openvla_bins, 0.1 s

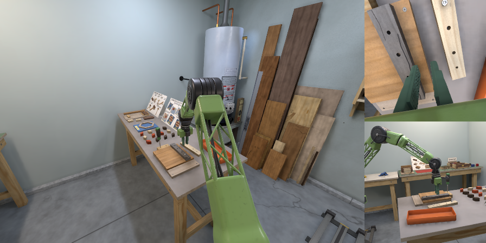R 22 180 1118, 0 92 39, 84 -21 50, 22. Base. Camera 670, 0 -92 -38

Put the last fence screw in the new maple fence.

128 135 113 128 128 128 53 128 128 128
